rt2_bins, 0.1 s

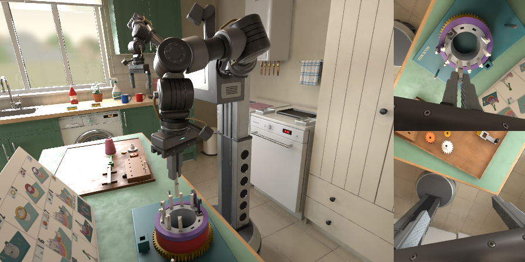R 372 -228 346, 0 0 -100, 50 -87 0, 110. L 540 567 201, 3 -10 -99, 94 33 0, 8. Base. Camera 743 1053 482, -47 -83 -31, -86 50 -4

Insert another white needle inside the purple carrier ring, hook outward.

0 128 128 128 128 128 128 0 127 143 121 127 128 118 255 128 128 128
